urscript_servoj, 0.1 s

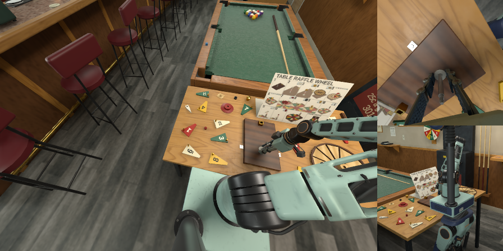R joints 70 48 34 123 -45 24 -64, 348 -216 47, 7 13 -99, -88 47 0, 34. Torso joints 429. Base. Camera -14 151 750, 50 12 -86, 24 -97 0
servoj([1.2297, 0.8385, 0.6016, 2.1464, -0.7932, 0.4132, -1.1123])
rq_move(191)
set_torso([0.429])
set_base([0.000, 0.000, 0.0000])

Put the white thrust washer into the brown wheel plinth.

servoj([1.2280, 0.8384, 0.5981, 2.1499, -0.7956, 0.4085, -1.1100])
rq_move(160)
set_base([0.000, 0.000, -0.0001])
